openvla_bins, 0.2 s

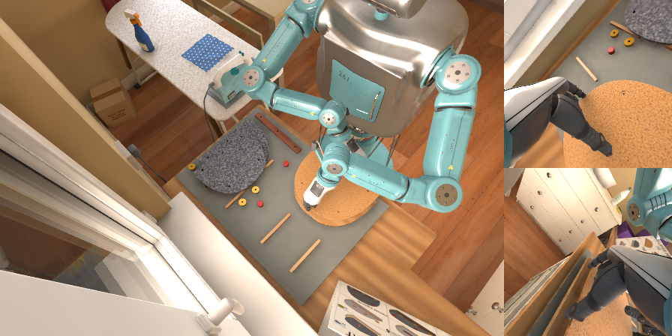R 327 2 1058, 1 58 82, 70 58 -42, 62, tips 16 -7 123, 16 96 126, 6 44 75. L 216 88 1002, 37 19 91, 62 -78 -9, 71, tips 15 12 123, 15 -103 124, 6 -44 75. Base. Camera 1043, -12 -46 -88

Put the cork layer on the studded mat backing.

128 128 128 128 128 128 161 128 128 128 127 126 128 128 128 128 128 128 128 128 128 128 149 128 128 128 128 128 128 128 128 128 128 128 128
